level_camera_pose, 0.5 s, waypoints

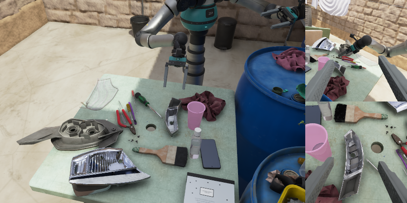R 104 707 979, -13 76 -63, -98 0 21, 80. L 566 468 1195, -94 8 -33, -34 -35 87, 80. Camera 886, 0 64 77, 100 0 0
R526677495487576437402500521080 L642617549406508467466465587080

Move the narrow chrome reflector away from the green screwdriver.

R521713484491591460403501524080
